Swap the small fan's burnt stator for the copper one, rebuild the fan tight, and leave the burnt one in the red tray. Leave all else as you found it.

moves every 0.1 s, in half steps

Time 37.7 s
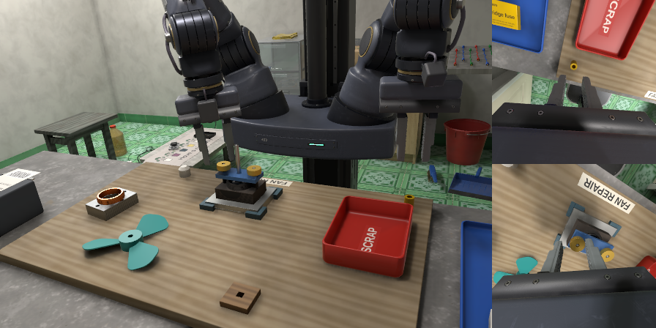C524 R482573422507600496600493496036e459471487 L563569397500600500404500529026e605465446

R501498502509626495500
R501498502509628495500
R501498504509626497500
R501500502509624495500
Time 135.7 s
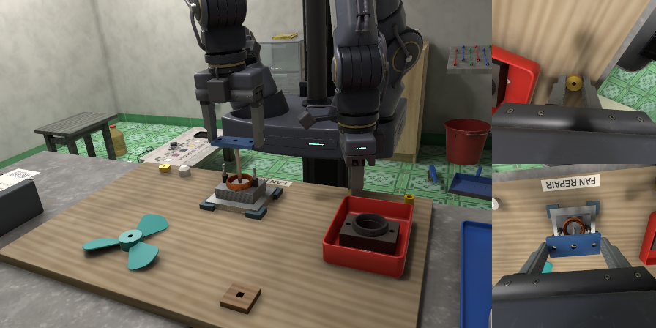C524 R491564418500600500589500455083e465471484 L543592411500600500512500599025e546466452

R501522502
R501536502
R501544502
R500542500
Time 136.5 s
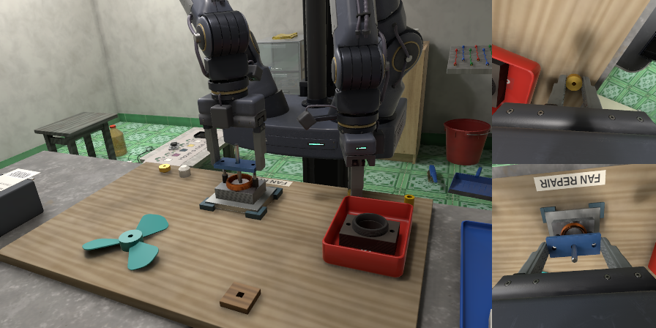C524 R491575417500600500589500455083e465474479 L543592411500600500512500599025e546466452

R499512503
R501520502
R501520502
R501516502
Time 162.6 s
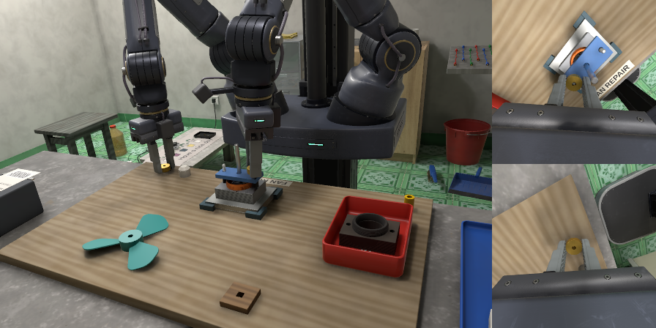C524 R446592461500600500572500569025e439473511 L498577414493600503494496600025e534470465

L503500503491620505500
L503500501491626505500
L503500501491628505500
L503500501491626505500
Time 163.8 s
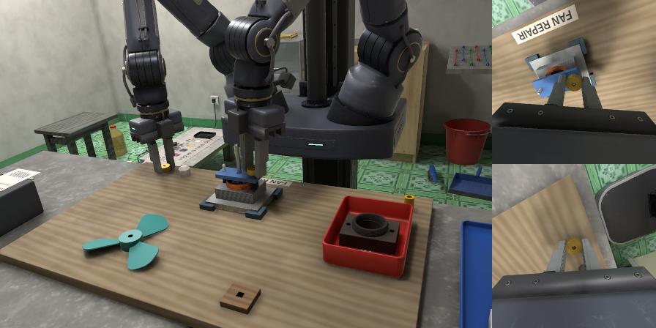C524 R446592461500600500572500569025e439473511 L498577414493600503553506415025e554468442

L503498501493626505500
L503498501491626505500e521510471
L501498502491624505500
L501498502489626504500
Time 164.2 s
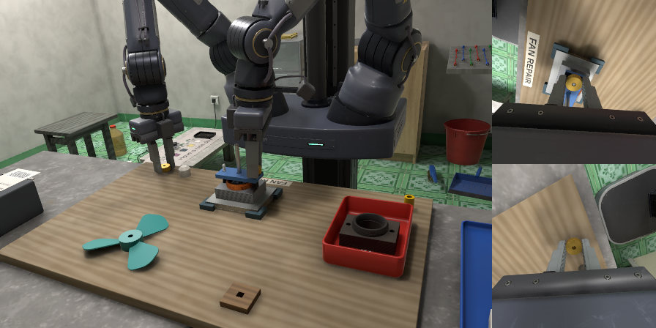C524 R446592461500600500572500569025e439473511 L498577414493600504468502405025e560470436

L501500502489628506500
L501500502489620506511
L501500502493578505500
L503498501497532503500
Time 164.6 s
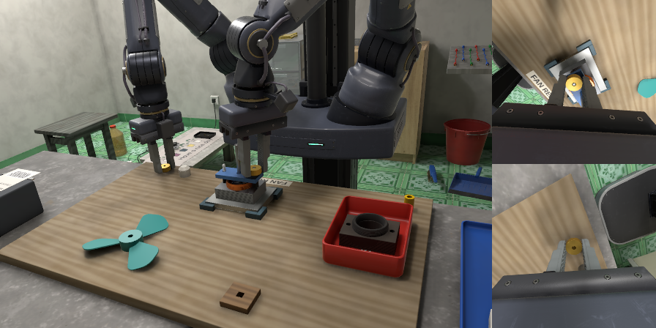C524 R446592461500600500572500569025e439473511 L498577414494600504411496454025e563473430

hold
hold
L501500502
hold
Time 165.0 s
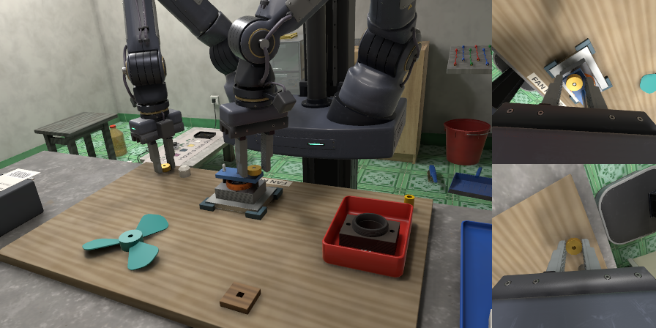C524 R446592461500600500572500569025e439473511 L498577414493600504410495456036e564473430

hold
hold
L503492501502450499500
L503486501505402496500
L501480502509378495500
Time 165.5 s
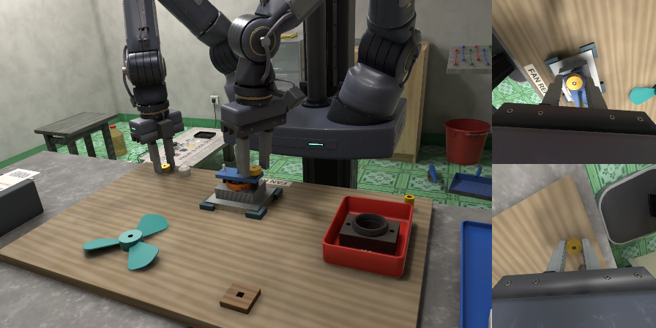C524 R446592461500600500572500569025e439473511 L498576414493600503429497430036e563471433

L503482501509374497500
L506490498509376497500
L508496497509374497500
L508498497509376497500
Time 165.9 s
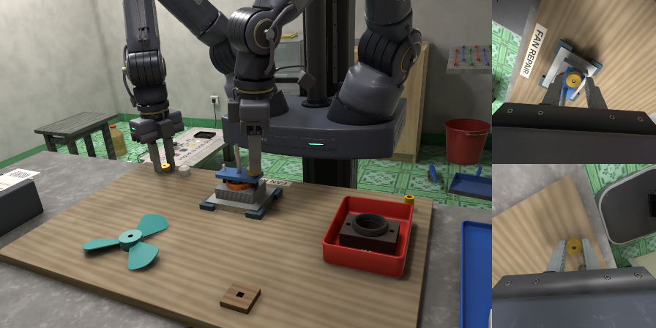C524 R446592461500600500572500569025e439473511 L499574414493600504509504400036e559468439

L508498499509372495500
L506498500509372495500
L504500501509376497500
L503500501509376497500
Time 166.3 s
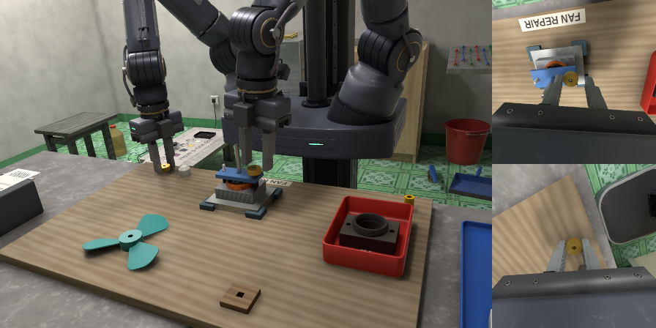C524 R446592461500600500572500569025e439473511 L499574413493600503584508446036e555466446

L503500501509376495500
L499498503509376495500e461498540
L497498503509372497500
L494502506508376497500
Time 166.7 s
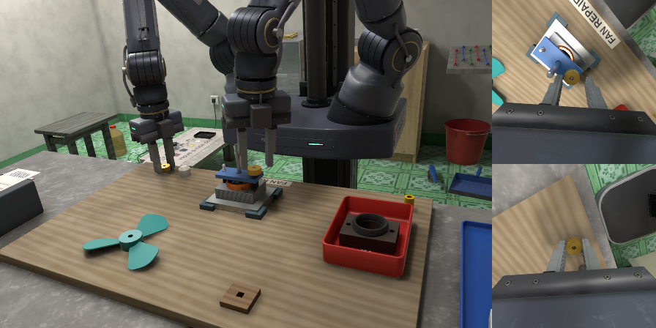C524 R446592461500600500572500569025e439473511 L499574413493600504595506530036e548465453

L494508506509374495500
L497512503509376495500
L500514500509376497500
L503510501508374497500
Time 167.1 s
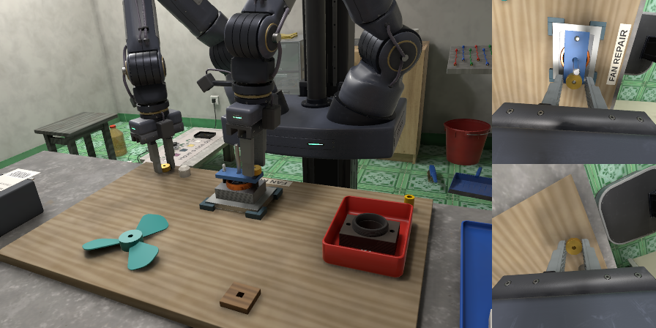C524 R446592461500600500572500569025e439473511 L498576414493600504536499593036e539468460

L503506501508384497477
L503502501506424498500
L503500501502468499500
hold
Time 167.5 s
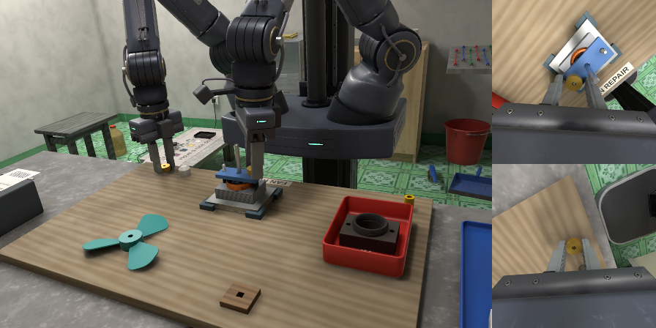C524 R446592461500600500572500569025e439473511 L498577414493600503481495598035e534469465

L503498501500500500500
hold
L503500501500508500500
L503500501496550501500
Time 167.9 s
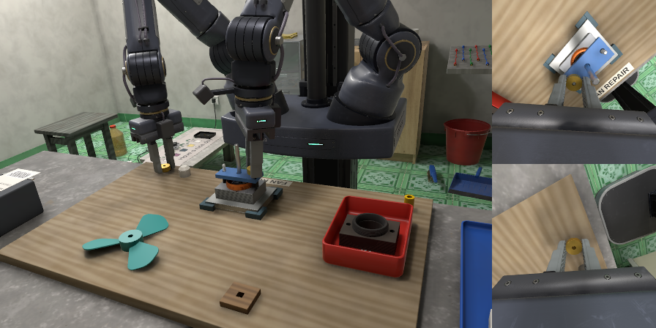C524 R446592461500600500572500569025e439473511 L498577414493600503483496598025e534469465

L503500501494596502500
L503500501493620505500
L503500501491626505500
L503500501489624506500
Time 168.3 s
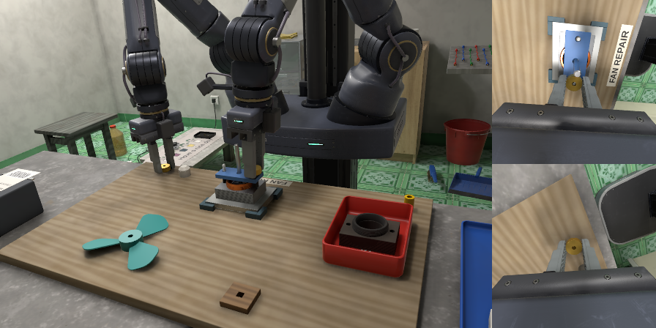C524 R446592461500600500572500569025e439473511 L498577414493600504554500584025e540468457

L503498501489626506500
L503498501489626506500
L503498501489628506500
L503498501490626508500
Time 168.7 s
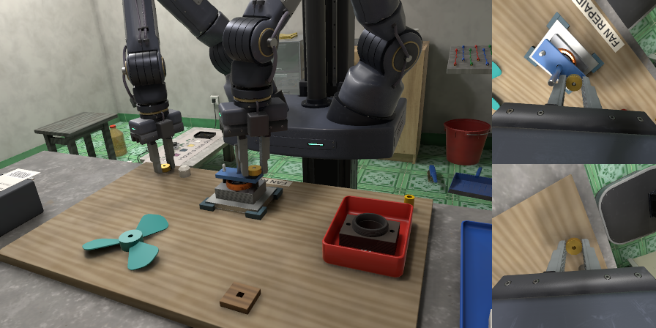C524 R446592461500600500572500569025e439473511 L498577414495600503599505510025e547467450

L503498501492624507500
L503498501493626509500
L503498501493624509500
L503498501492628507500
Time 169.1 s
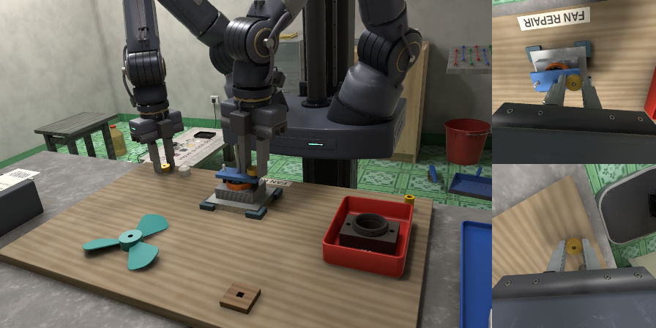C524 R446592461500600500572500569025e439473511 L498577414494600503571506430025e553468443

L503498501492628507500
L503498501493626505500e525510470
L503498501493628505500
L503498501491628505500
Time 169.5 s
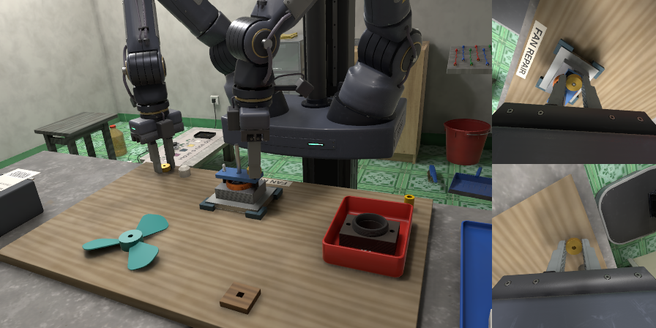C524 R446592461500600500572500569025e439473511 L498577414493600503490503401025e559470437

L503498501491628505500
L501498502491628505500
L501498502491622503510
L501498502492580503500
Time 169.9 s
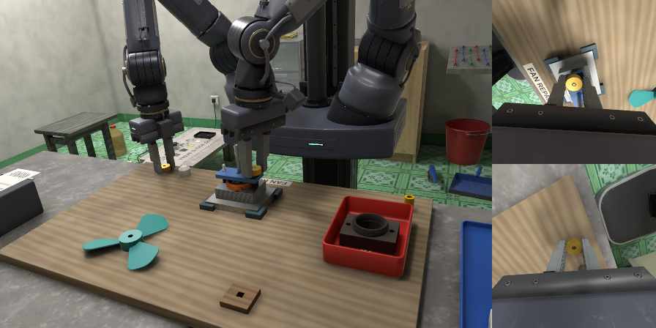C524 R446592461500600500572500569025e439473511 L498577414493600504418497443026e564473430

L501498504496534501500
hold
L503500501
hold
hold
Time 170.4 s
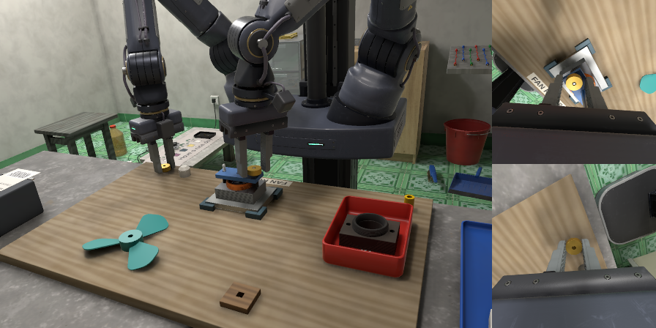C524 R446592461500600500572500569025e439473511 L498577414493600503410495456036e564474429

R501488502 L503484501
R502476499 L506468500
R512452491500490500500 L524456496500496500500
R526434478500476500500 L547456489500490500497
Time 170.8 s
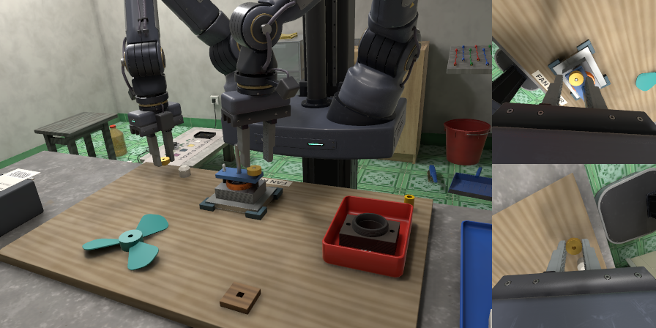C524 R447585460500600500569500572025e441471514 L501571413493600503411495454036e567472431

R551436452500452500500 L582476481499482498500
R574448428500428500500 L607500474501476496500
R587454413500412500500 L623518468501472496500
R592454407500408500500 L623522470501472496500
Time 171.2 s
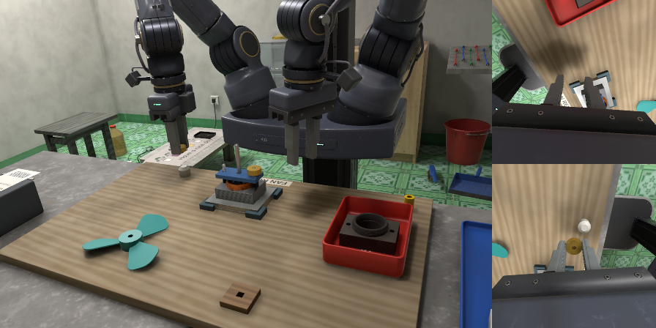C524 R461575445500600500525500597025e442471509 L522571407495600502420497440033e580467435

R592454409500408500500 L622522473500472494496
R594454408498406501500 L624520472498472494495
R583460419498416501500 L621520471499472496500
R570466430498428501500 L621520471499472496500
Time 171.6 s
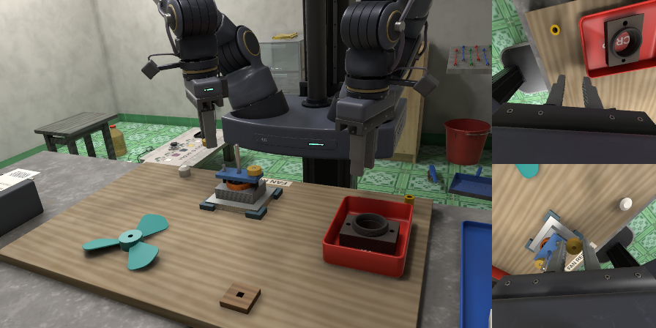C524 R479566427500600500463500593025e444477492 L547576401497600501434499425028e591465440

R547480453500452500500 L607520474499476496500
R527494475499472498500e502522470 L588518479499480496500
R512500491499488498500 L555520488499486496500
L526522497
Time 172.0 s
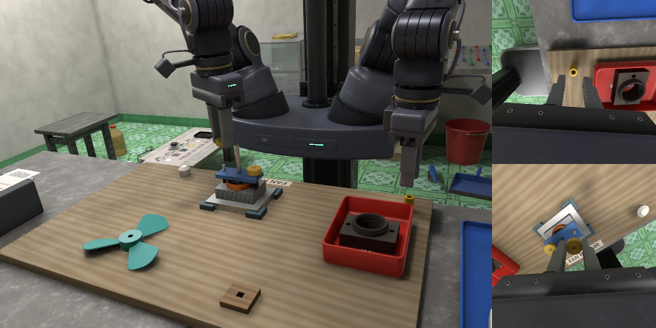C524 R485565421500600500446500584025e446481485 L563580397499600500444500417028e597465441

L507516502
hold
hold
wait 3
R497500503 L498496501
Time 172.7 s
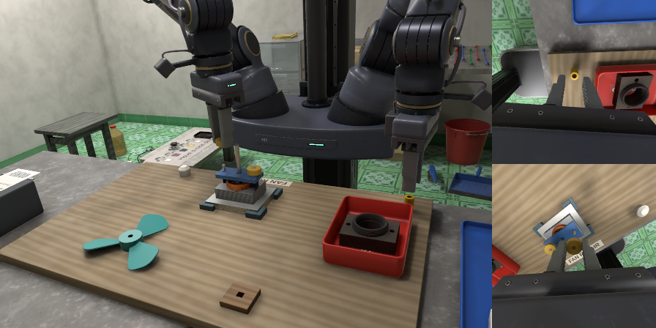C524 R485565422500600500447500585025e446481485 L563582397500600500444500417028e597466440

hold
hold
L499500503
hold
R501500502
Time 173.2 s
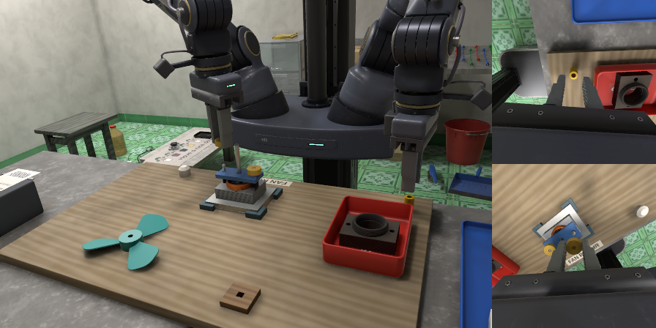C524 R484565422500600500447500585025e446481485 L563582397500600500444500417028e596466440

R498516501
R497534499
R496540499
R498532501
